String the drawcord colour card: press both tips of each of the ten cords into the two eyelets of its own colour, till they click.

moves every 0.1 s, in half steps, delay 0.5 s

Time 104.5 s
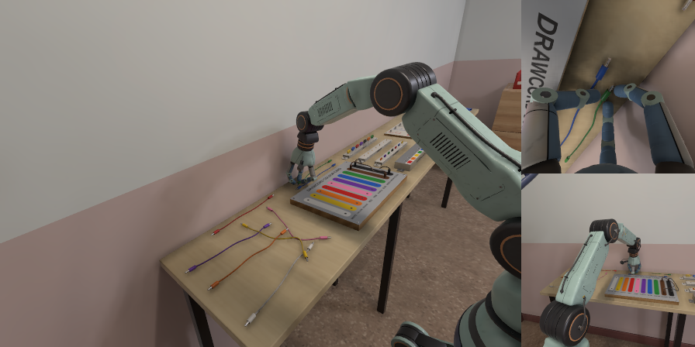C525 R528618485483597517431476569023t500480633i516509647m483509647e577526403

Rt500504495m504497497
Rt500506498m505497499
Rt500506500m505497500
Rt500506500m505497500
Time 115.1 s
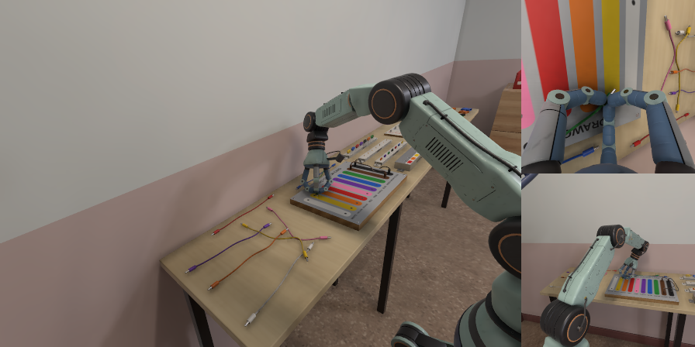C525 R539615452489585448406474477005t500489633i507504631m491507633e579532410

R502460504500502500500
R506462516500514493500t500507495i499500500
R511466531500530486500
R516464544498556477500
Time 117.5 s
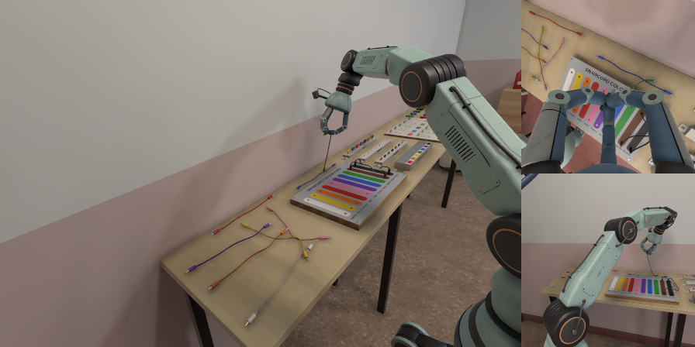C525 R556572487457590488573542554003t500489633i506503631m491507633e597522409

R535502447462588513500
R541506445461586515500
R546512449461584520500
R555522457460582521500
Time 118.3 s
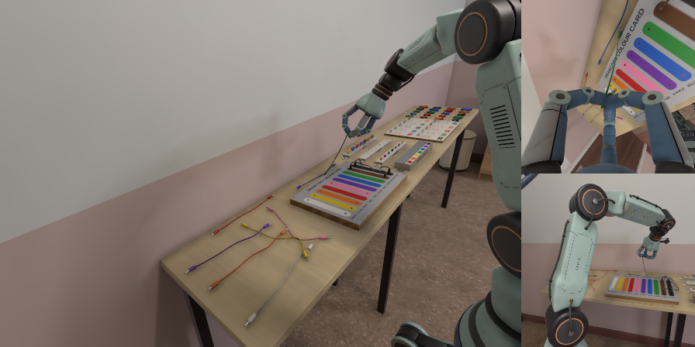C525 R573571466444582514542543420002t500489633i504502629m492508633e602497372

R579576533t500506496i498499500m506494495
R557576523
R532576509i497498498m507493493
R502566494i498499499m506493494
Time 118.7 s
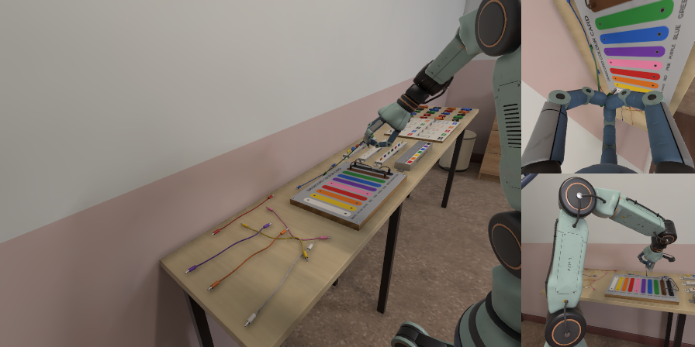C525 R586578461441578522496525403002t500489633i504502629m492508633e604496369

R481552485
R481540485
R494530494
R500518500
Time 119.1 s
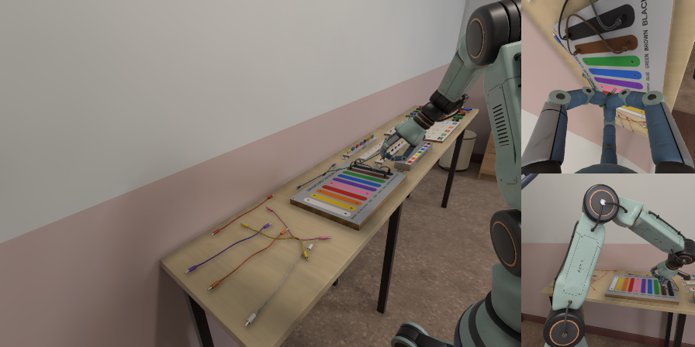C525 R602596468440577522492522403002t500489633i504503629m492508633e611503387

hold
hold
hold
R488486507
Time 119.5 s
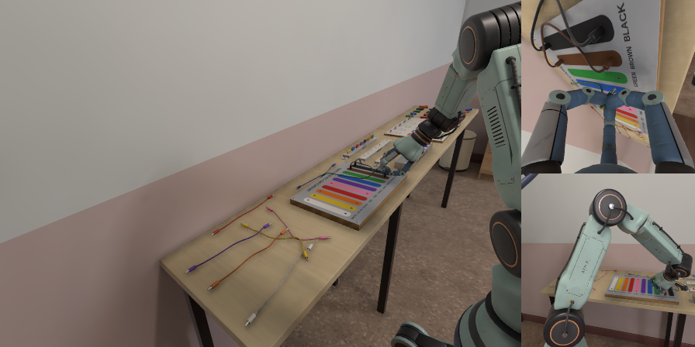C525 R600607465441577522493522403002t500489633i504503629m492508633e611504389

R474468514
R458452523
R449438531500498500500
R440428537
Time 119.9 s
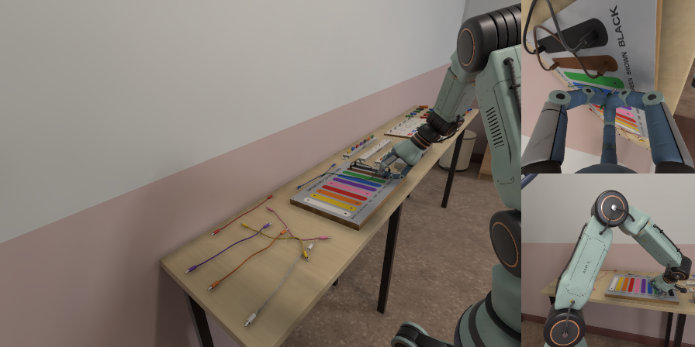C525 R600609465441577522492522403002t500489633i504503629m492508633e611505390

R433420540502498501500
R430420540502496501500
R428420536
R427422516500496500500
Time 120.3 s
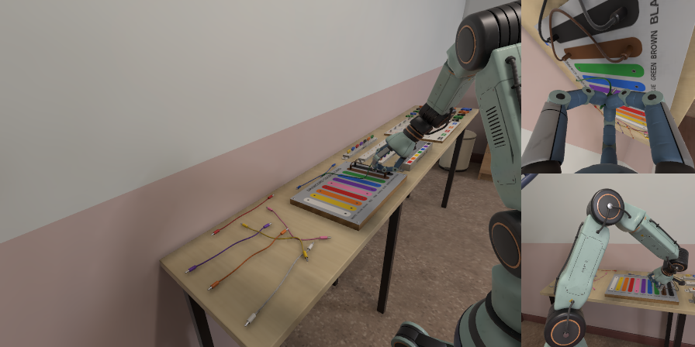C525 R593601469441578522493522403002t500489633i504503629m492508633e609503388

R426430489
R435452450502498501500
R447474417501496503500
R456488399
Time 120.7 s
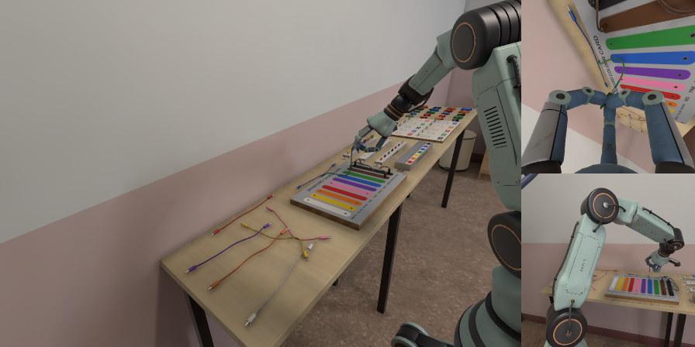C525 R579584478440578520495522403002t500489633i504503629m492508633e605502385

R462498394500496500500i497498498m507493493
R469500391t500507495i496498498m508493493
R482500400500496500500t500508494i495497497m509492492
R524500449
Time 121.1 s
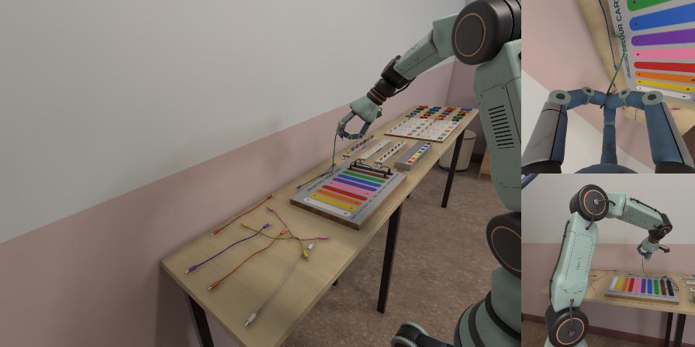C525 R564571472440578519497523403002t500489633i504503629m492508633e601500378

R567502504497496501500
R587508546
R592514563
R590526564
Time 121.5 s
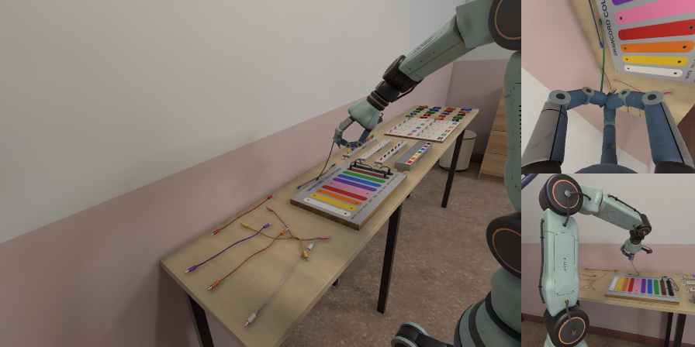C525 R556570449439577519499523403002t500489633i504502629m492508633e601494357

R587540557
R585556549
R583566541t500507495i496498498m508493493
R578570537t500506496i497499499m507494494
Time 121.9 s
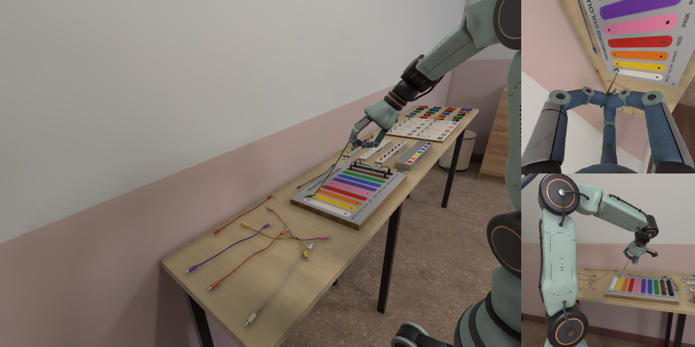C525 R570571450439577517501522403002t500489633i504502629m492508633e601493356

R572572533i498499499
R550574519
R524572507
R496562492
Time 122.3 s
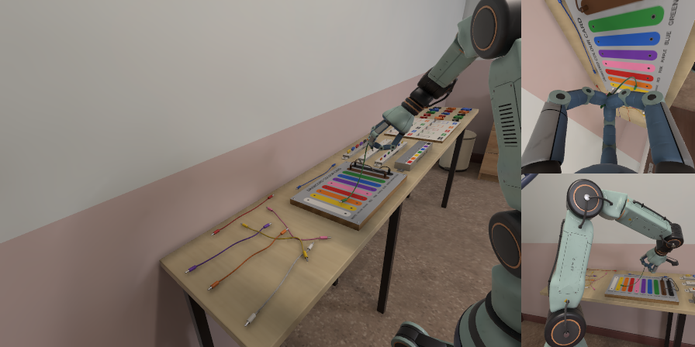C525 R591583463438577516502522402002t500489633i504502629m492508633e607499377

R481552485
R484538487
R496528495
R501516498
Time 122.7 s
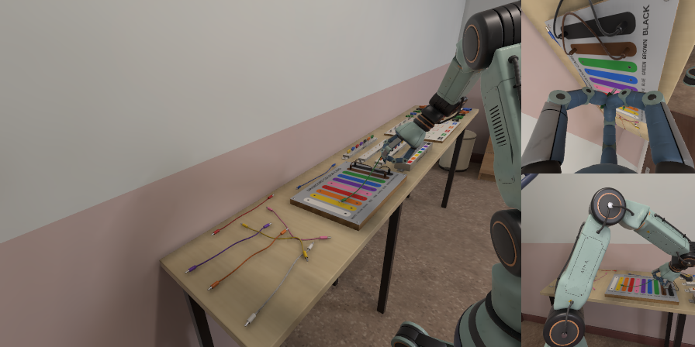C525 R602597468438577517501522402002t500489633i504503629m492508633e612503387

hold
hold
hold
hold
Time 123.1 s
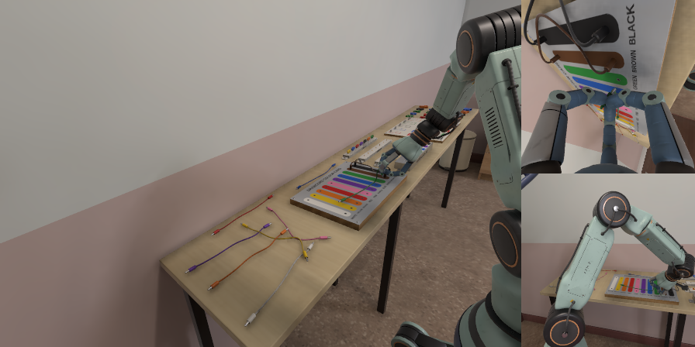C525 R600607466439577517501522403002t500489633i504503629m492508633e612505391

hold
hold
hold
hold
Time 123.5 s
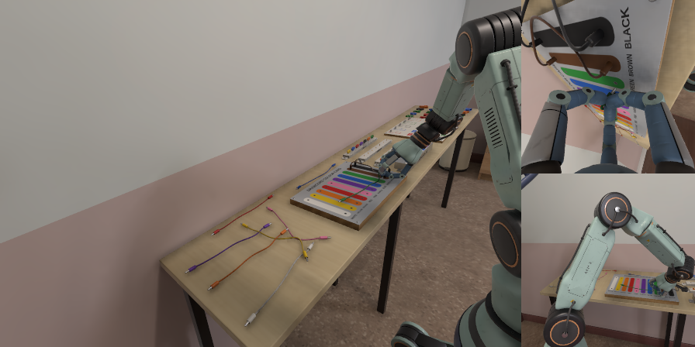C525 R600609465439577517501522403002t500489633i504503629m492508633e612506392

hold
hold
hold
hold
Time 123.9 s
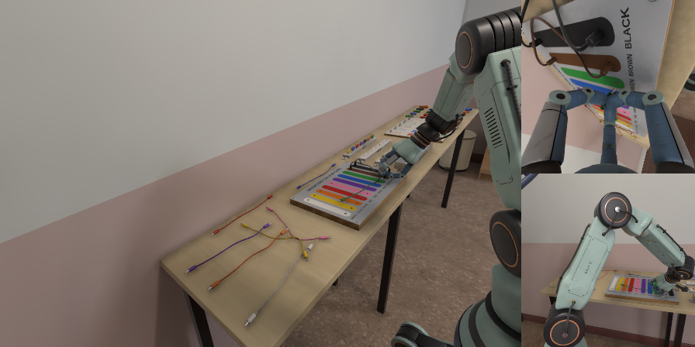C525 R600609466439577517501522403002t500489633i504503629m492508633e612506392

hold
hold
hold
hold
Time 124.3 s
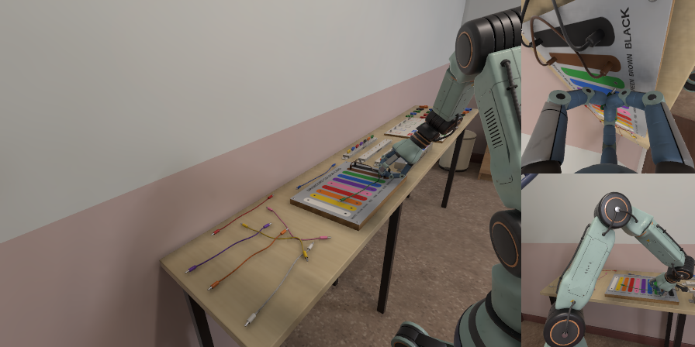C525 R600609466439577517501522403002t500489633i504503629m492508633e612506392

hold
hold
hold
hold
